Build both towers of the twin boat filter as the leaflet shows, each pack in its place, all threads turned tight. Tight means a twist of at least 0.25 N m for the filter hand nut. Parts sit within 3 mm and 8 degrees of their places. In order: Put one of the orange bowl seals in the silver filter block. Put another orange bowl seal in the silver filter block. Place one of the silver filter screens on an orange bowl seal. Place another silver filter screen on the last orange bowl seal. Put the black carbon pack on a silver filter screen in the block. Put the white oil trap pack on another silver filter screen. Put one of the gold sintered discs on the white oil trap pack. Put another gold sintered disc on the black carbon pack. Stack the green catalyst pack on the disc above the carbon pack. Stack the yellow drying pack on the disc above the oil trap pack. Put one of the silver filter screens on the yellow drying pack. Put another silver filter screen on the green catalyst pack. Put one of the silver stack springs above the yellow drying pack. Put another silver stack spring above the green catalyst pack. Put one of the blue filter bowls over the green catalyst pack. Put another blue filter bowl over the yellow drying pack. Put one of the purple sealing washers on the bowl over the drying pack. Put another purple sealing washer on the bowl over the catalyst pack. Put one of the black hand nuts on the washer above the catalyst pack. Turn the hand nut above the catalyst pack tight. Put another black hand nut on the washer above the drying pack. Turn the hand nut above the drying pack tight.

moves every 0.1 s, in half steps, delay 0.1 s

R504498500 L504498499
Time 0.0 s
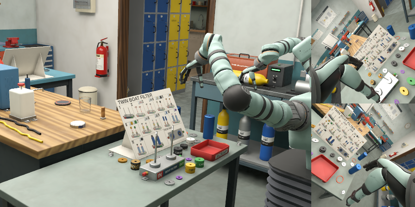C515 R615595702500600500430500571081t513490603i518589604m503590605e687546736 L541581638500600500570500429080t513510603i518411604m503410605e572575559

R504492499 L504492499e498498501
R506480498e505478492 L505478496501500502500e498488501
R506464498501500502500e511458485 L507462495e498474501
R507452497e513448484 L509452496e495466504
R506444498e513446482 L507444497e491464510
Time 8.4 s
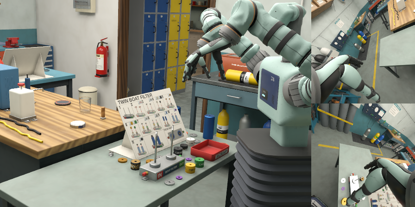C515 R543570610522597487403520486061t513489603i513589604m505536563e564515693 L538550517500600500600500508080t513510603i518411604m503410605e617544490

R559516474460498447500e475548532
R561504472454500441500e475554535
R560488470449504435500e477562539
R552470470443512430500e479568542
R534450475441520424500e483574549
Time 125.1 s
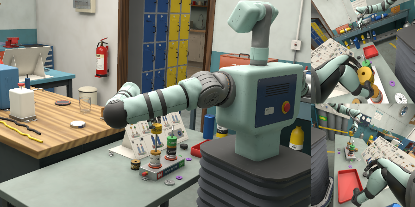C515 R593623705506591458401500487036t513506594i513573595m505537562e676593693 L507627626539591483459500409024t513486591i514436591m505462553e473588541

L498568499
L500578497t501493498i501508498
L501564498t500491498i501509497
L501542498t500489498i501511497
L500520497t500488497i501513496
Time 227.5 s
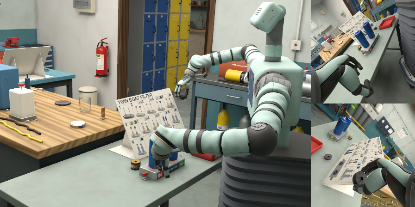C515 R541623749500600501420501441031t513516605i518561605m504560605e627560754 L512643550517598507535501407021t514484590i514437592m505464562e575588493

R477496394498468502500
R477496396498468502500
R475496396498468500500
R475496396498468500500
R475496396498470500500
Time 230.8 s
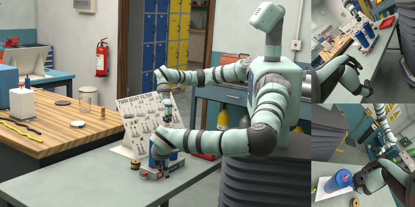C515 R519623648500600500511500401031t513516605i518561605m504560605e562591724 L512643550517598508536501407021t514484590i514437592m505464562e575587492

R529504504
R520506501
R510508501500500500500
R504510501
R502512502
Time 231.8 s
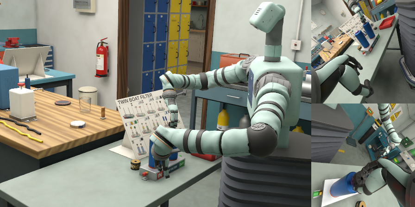C515 R524630649500600500511500401031t513516605i518561605m504560605e566596726 L512643550517598508536501407021t514484590i514437592m505464562e575587492

hold
R502500502500512500500
R502500502500528500500
R502500502500556500500e523512519
R500502502500580500500
R500502502500590500500e525510519
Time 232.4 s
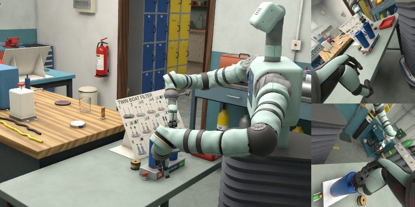C515 R524630649500600500488500401031t513516605i518561605m504560605e568596729 L512643550517598508535501407021t514484590i514437592m505464562e575588492

R502500502500594502500
R502502500500596502500e505516493
R500502500498594500500
R500500500498594500500m500489497
R500502500500596500500
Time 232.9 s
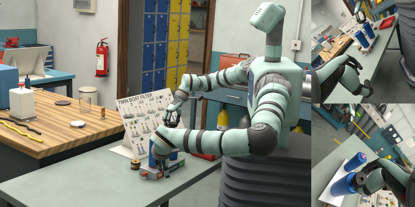C515 R524630649501600500416501445031t512516604i518560605m504559605e571599730 L512643550517598508535501407021t514484590i514437592m505464562e575588492

R500502500500596502500
R500500502502588502500
R498500500502554502500
R498500500502520502500
hold
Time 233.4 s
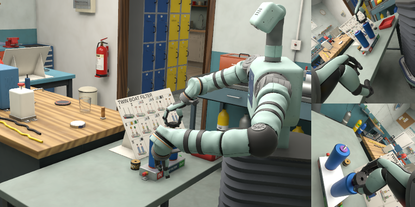C515 R524630649500600500402500519031t510516604i518560605m503559605e561600717 L512643550517598508535501407021t514484590i514437592m505464562e575588492

hold
R500500502500498500500t505525493i499486496m500492498
R500500502500494500500t502509499i500495499m500497499
R500500502500490498500t500499500i500501500m500501500
R500500502500480498500i500501500
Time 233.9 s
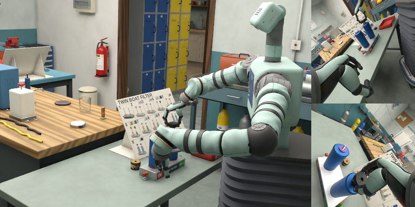C515 R524630649500600500402500519032t511515604i518560605m503559606e561600717 L512643550517598508536501407021t514484590i514437592m505464562e575588492

R502500502499446494500t499499500i500502500m500502500
R504498501501410490500t499499500i500502500m500503500
R502496502501392490500t500496500i500506500m500506500e536498544
R502496502503388492500t501497500m501506500
R502496500505388493500t502499500
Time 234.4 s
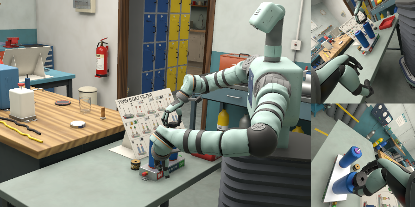C515 R524630649507600504409508459040t510511605i518564605m503563606e567600726 L512643550517598508536501407021t514484590i514437592m505464562e575588492

R502494500507388493500t502501500i500501500e487486496
R502494498507388493500t501502500
R504496498507390495500
R504496500510390499500e461484461
R506496501510388501500
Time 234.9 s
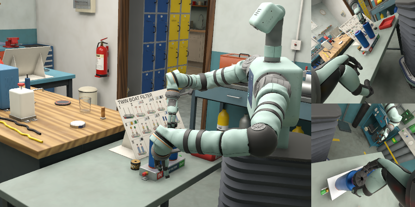C515 R524630649501599517491517402044t512511605i518567605m504568606e563596724 L512643550517598508536501407021t514484590i514437592m505464562e575588492

R506496501510388503500
R506496503511390505500
R507496505507390505500e468486458
R505496505502388502500
R503498506502388500500
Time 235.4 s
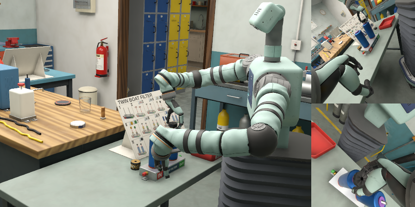C515 R524630649479597514579526445044t512511605i518567605m504568606e554591713 L512643550517598508536501407021t514484590i514437592m505464562e575588492

R501496506502390500500
R501496506500390502500e479458476
R501496506500396502500e480446484
R503496506502436500500
hold
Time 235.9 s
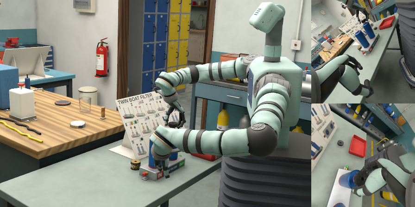C515 R524630649476596489588526540044t512511605i518567605m504568606e548582706 L512643550517598508535501407021t514484590i514437592m505464562e575587492

R502498502500498500500
hold
Rt500503500i500497500m500496500
R504496500500502500500t500508500i500491500m500491500
R504496500500506500500t500503500i500496500m500496500
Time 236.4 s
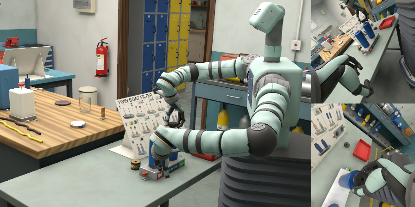C515 R524630649478597487584526548043t512512605i518567605m504567606e547581705 L512643550517598508536501407021t514484590i514437592m505464562e575588492

R504498500500510500500t501508499i500495499m500498499
R504498500500520500500t502519495i499489497m500495497
R504496500498556500500t503529491i499482495m500491497
R504496498498592500500t503529490i499482495
R506496497500606500500t503530490i499480494m500489497
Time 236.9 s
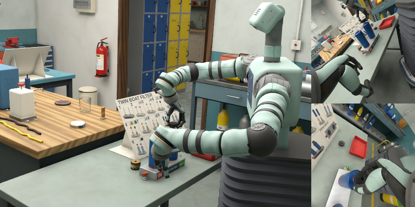C515 R524630649475597493593526528032t513518604i518562605m504562605e548581707 L512643550517598508536501407021t514484590i514437592m505464562e575588492

R506494497500610500500i499479494
R503494496500610500500
R501494496498610500500t503530489e523510537
R501494496498610500500
R500494496498610500500
